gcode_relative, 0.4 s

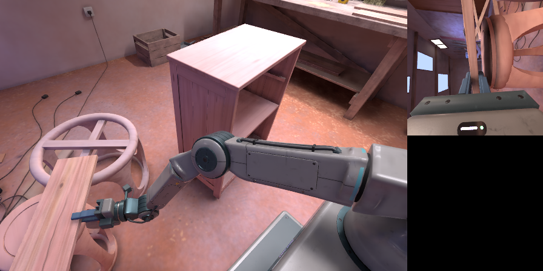R 643 487 490, 50 86 -1, -1 -1 -100, 16. Camera 201 346 1135, 53 -46 -72, -64 -77 2

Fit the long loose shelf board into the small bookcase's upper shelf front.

G91 G1 X-0.2 Y-0.5 Z5.4 A0.0 B0.0 C0.0 S0.0
